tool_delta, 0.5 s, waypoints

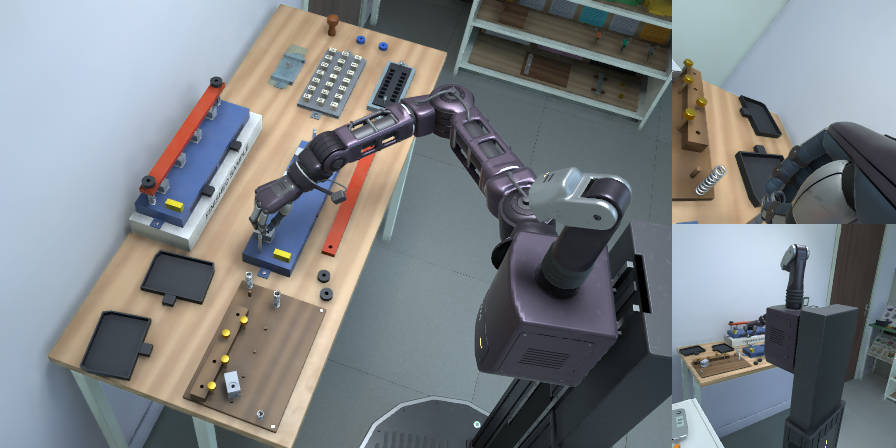R -44 1163 836, -24 96 -14, -82 -28 -49, 4, tips 13 30 104, 20 47 105, 5 47 105, -8 34 49, -18 34 44. Base. Camera 1284, 7 80 59, 100 -8 0

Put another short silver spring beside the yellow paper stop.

R461465534486495515496t500510496i499496498m501495497r499501499l500501499 B500500500
